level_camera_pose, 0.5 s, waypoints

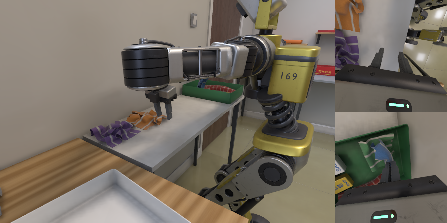R 251 274 1427, -38 89 27, -72 -47 51, 4. L -11 290 732, 15 97 19, 79 0 -61, 40. Base. Camera 413, 0 35 94, 100 -1 0
R563568607462589527428453551004 L497572433515597519579500439040 B500500500

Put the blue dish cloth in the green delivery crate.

R573583599461588528429452551006
